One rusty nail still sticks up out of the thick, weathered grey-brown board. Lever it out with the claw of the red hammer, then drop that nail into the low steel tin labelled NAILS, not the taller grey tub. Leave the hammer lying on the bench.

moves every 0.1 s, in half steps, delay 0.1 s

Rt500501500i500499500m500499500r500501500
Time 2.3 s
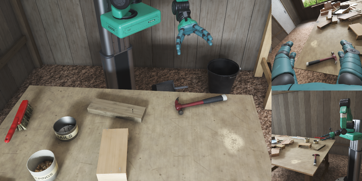C539 R554657511513534407403523494126t518426647i518574647m482574647r482426647e542560571

R497502497501504496500t500512500i500488500m500488500r500512500
R494504491500512492500
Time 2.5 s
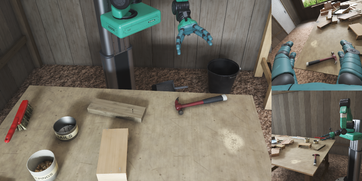C539 R553657511513534407403523495124t518430647i518570647m482570647r482430647e542560571

R490506482501520484500t500510499i500490499m500490499r500510499
R487510476501528477500t500506499i500490499m500490499r500510499
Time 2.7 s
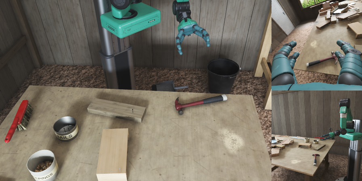C539 R552657510509534406404527501107t518438647i518561647m482561647r482439647e543561570

R482514471502536471500t500506500i500489500m500489500r500511500
R477518470503544465500t500506500i500488500m500488500r500512500
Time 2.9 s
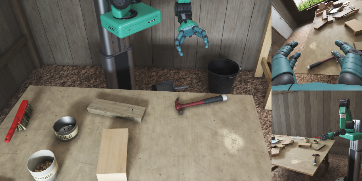C539 R551658508504534406406533508099t518441646i518557646m482557646r482443646e543561570

R476520473502546461500t500506500i500488500m500488500r500512500
R476522474501548459500t500507500i500488500m500488500r500512500
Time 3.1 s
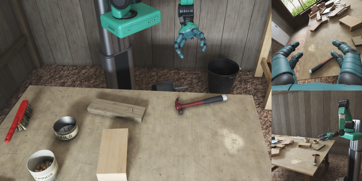C539 R549660505495534406413544521088t518445646i518549647m482549647r482451647e544563568

R476524476499548459500t500508500i500495500m500495500r500505500
R479526480497548460500t500509500i500495500m500495500r500505500
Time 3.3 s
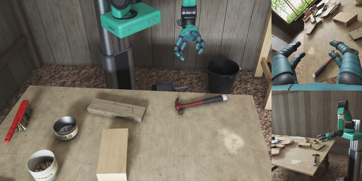C539 R545663502482536409427558537075t518451646i518542647m482542647r482458647e545565565

R480526484497546460500t500509500i500496500m500496500r500504500
R481528488497546460500t500498500i500498500m500498500r500502500
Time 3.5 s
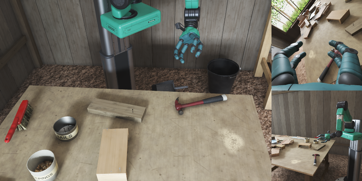C539 R543665501474538411441567546067t518457646i518540647m482540647r482460647e545567563

R483528489495546460500t500506500i500487499m500487499r500513499
R486530491495548460500t500505500i500499500m500499500r500501500
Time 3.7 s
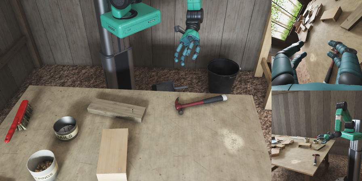C539 R541668500466541415458574553064t518456647i518537646m482537646r482463646e546569561

R489532494494546460500t500509500i500491499m500491499r500509499
R490532494494546460500t500501500i500505500m500505500r500495500
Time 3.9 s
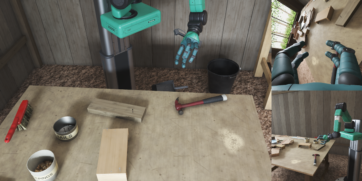C539 R540670500460543419472578556057t518461647i518534646m482534646r482466646e546570561

R493534497494546460500
R496536499494548460500
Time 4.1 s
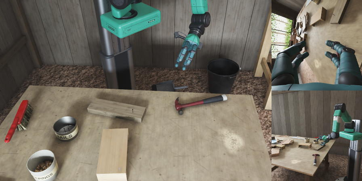C539 R539673499454547424490582556055t518463647i518534646m482534646r482466646e546572559

R498536500492548461500
R500536502492548463500
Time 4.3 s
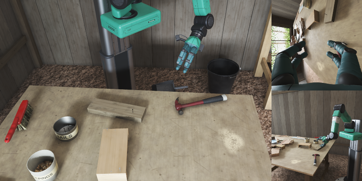C539 R539678500448552432514583553060t518462647i518538646m482538646r482462646e547575556

R507536503490548463500
R509536502490548463500
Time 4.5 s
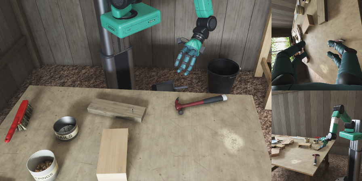C539 R539680500446556437528583549060t518462647i518538646m482538646r482462646e547576555

R511538504490548463500
R515538503490548463500
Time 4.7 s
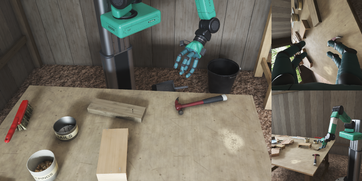C539 R540684500443560444545580540060t518462647i518538646m482538646r482462646e547578553

R519536504490550463500
R521536504490550463500
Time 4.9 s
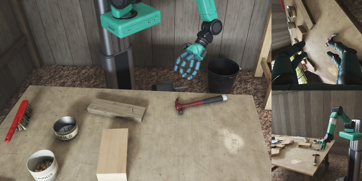C539 R542688501442566453563573526060t518462647i518538646m482538646r482462646e547581550

R523536501490550465500
R527536502490550465500
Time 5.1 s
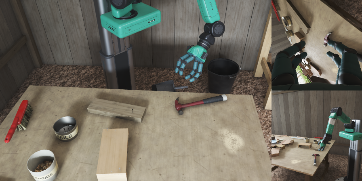C539 R543691501443570458571568516060t518462647i518538646m482538646r482462646e547581549

R531534501490550465500
R535532499490552465500
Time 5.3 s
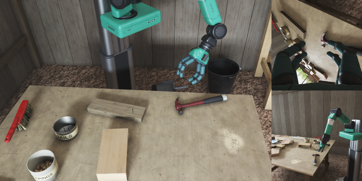C539 R546695502444575465580560501060t518462647i518538646m482538646r482462646e547583547

R535532499491552467500
R538532498491552467500
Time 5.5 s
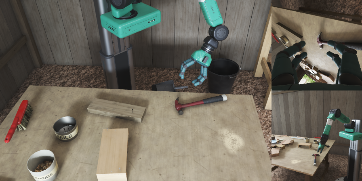C539 R549698502447580471585551486060t518462647i518538646m482538646r482462646e547585545

R542530495491552469500
R544528495491552469500
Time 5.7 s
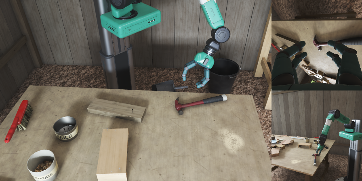C539 R554701502452585479585539466060t518462647i518538646m482538646r482462646e546588543

R547526492491552469500
R549524489493554469500
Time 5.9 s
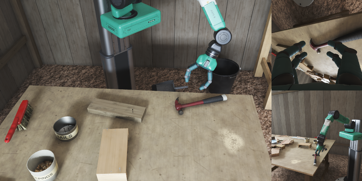C539 R557703501456588483583532454060t518462647i518538646m482538646r482462646e546589542

R550522487493554469500
R552520485495554468500
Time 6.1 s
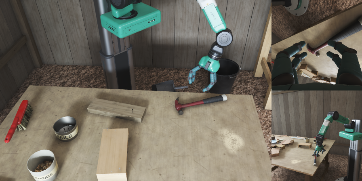C539 R563706500464593489574521436060t518462647i518538646m482538646r482462646e546593539

R554516484496554470500
R553514480496554470500
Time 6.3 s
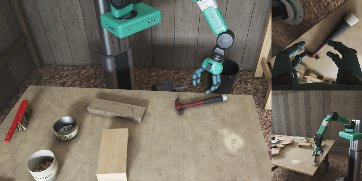C539 R567708499470595492566514426060t518462647i518538646m482538646r482462646e545593538

R555512478496552470500
R555508478498550472500
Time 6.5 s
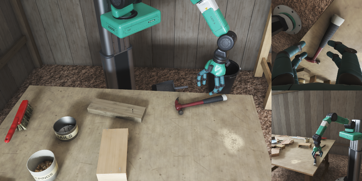C539 R573709497478597495553508416060t518462647i518538646m482538646r482462646e545596537

R549506479499546476500
R540504479500538480500
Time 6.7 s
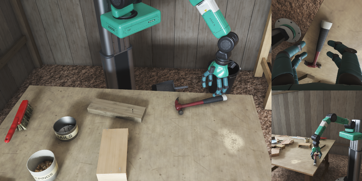C539 R579710495487599498536502407060t518462647i518538646m482538646r482462646e544598534

R529502483501528484500
R518500490502518489500
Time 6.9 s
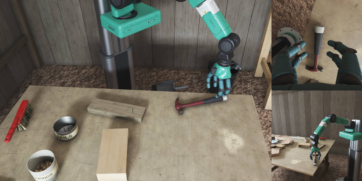C539 R582710493492600498528501404060t518462647i518538646m482538646r482462646e544599534

R511500496501510494500
hold
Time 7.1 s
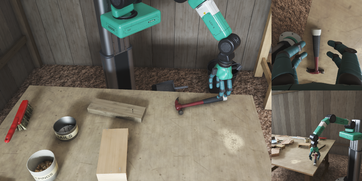C539 R583710493495600499523501403060t518462647i518538646m482538646r482462646e543600533

R504500499500502498500
hold
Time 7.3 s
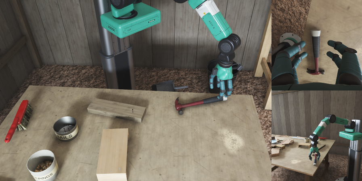C539 R584710493495600499522500402060t518462647i518538646m482538646r482462646e543600533

hold
hold
R498514500t500505500i500495500m500495500r500505500
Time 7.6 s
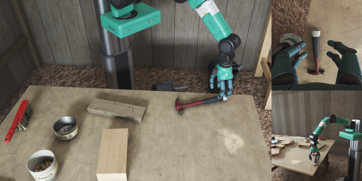C539 R584710493496600499521500402060t518462647i518538646m482538646r482462646e543600533

R497528503
R497546505t500505500i500495500m500495500r500505500
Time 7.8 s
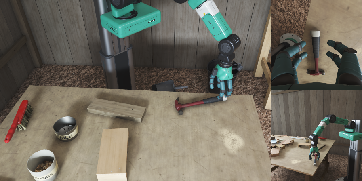C539 R584711493496600499522500402056t518464647i518536646m482536646r482464646e543600533

R499552504t500505500i500495500m500495500r500505500
R499550504t500506499i500492499m500492499r500508499
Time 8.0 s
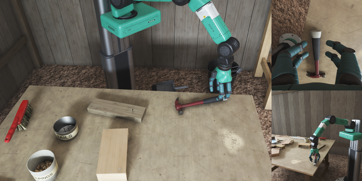C539 R583716493496600499522500402050t518467647i518533646m482533646r482467646e544603532

R498542502t500502500i500498500m500498500r500502500
R498528500t500506499i500491499m500491499r500509499
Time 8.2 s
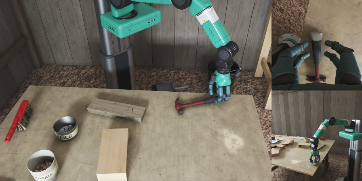C539 R583720493496600499522500402042t518471646i518529646m482529646r482471646e544607532

R498518500t500499501i500502501m500502501r500498501
R500508500
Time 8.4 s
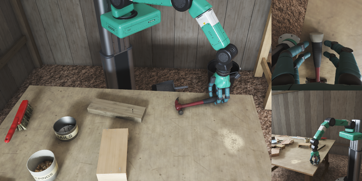C539 R583723493496600499522500402037t518473646i518526646m482526646r482474646e545610531

R500504500
Rm500502500r500498500
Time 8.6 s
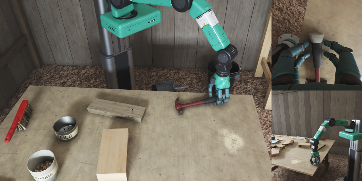C539 R583723493496600499522500402041t518471647i518528646m482529647r482471647e545610531

Rt500499500
Ri500503501
R500504500t500499500i500504501
hold
R500502500t500499500i500505501
R500498500
R500496500t500498500
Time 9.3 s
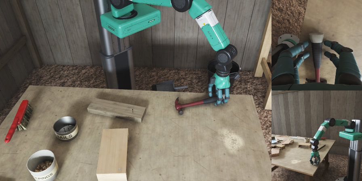C539 R583723493496600499522500402042t518470647i518528646m482530647r482470647e545609531

Rt500499500i500505501
Rt500501500i500501500
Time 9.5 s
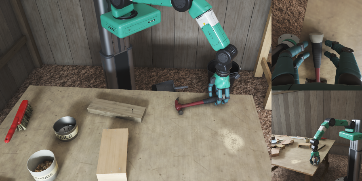C539 R583723493496600499522500402046t518470647i518531647m482530647r482470647e545609532

Rt500501500i500498499
hold
Rt500505500i500494500m500495500r500505500
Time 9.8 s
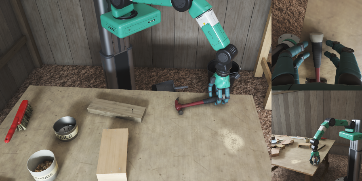C539 R583723493496600499522500402046t518470647i518532647m482530647r482470647e545609532

Ri500495500
Rt500505500i500495500m500495500r500505500
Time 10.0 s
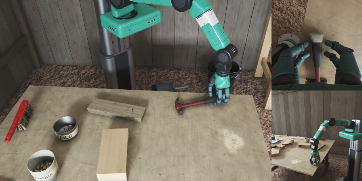C539 R583723493496600499522500402038t518474647i518528647m482527647r482473647e545609532

Rt500505500i500495500m500495500r500505500
Rt500505500i500495500m500495500r500505500
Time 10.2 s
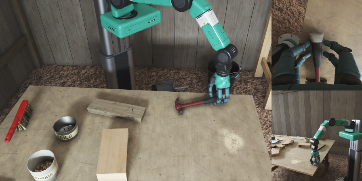C539 R583723493496600499522500402035t518476647i518526647m482525647r482475647e545609532

Rt500505500i500495500m500495500r500505500
Rt500505500i500495500m500495500r500505500
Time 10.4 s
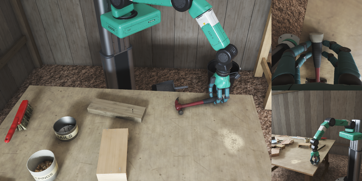C539 R583723493496600499522500402028t518479647i518523647m482522647r482478647e545609532

Rt500501500i500495500m500495500r500505500
Ri500500499m500500499r500505500
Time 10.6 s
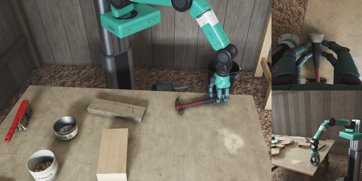C539 R583723493496600499522500402026t518480647i518522647m482520647r482480647e545609532

Rt500510497i500487496m500487496r500512496
Rt500520492i500475489m500475489r500524489
Rt500525488i500465482m500465482r500533482
Ri500466483r500532483
Rm500467483
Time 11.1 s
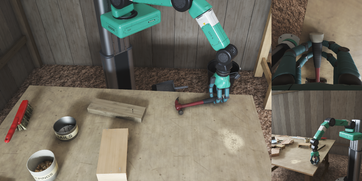C539 R583723493496600499522500402022t518482646i518520646m482519646r482483646e545609532

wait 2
R500492498495502495500
R499484496492504490500
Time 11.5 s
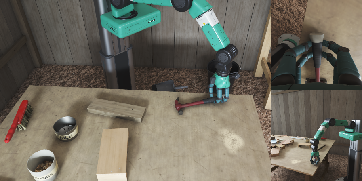C539 R583723493496600499521499402022t518483646i518520646m482519646r482483646e545609532

R499470494486506483500
R496458493480508476500
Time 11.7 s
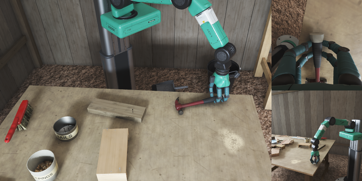C539 R583721493499600496520496402022t518483646i518520646m482519646r482483646e544606532

R492444491475510469500
R488434490471512461500
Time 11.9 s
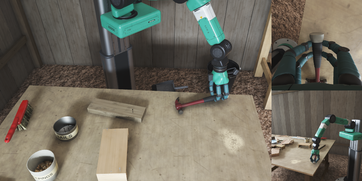C539 R583717492507599489517488402022t518483646i518521646m482519646r482483646e543600532

R484428491470514455500
R479426488469518453500
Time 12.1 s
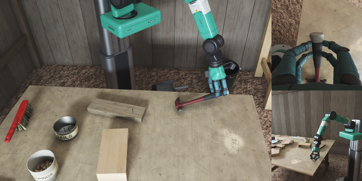C539 R582711491519596480511477403022t518483646i518521646m482519646r482483646e540591533

R473426487469522453500
R466428485471522453500
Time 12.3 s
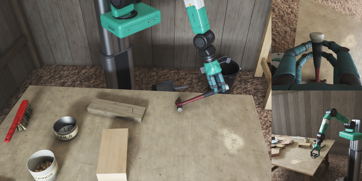C539 R581704490532590469501467406022t518483646i518521646m482519646r482483646e536583535

R462434486471524453500
R462438486472526455500
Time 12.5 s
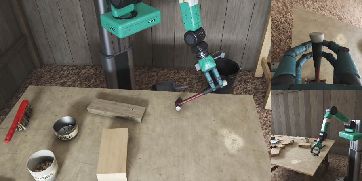C539 R578697488542581458488459409022t518483646i518521646m482519646r482483646e533577535

R458446487472530455500
R458448485472534457500
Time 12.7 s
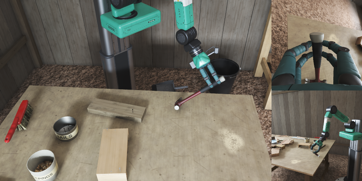C539 R574691487548570448474454415022t518483646i518521646m482519646r482483646e530575535

R454456487473536459500
R455456489472536463500
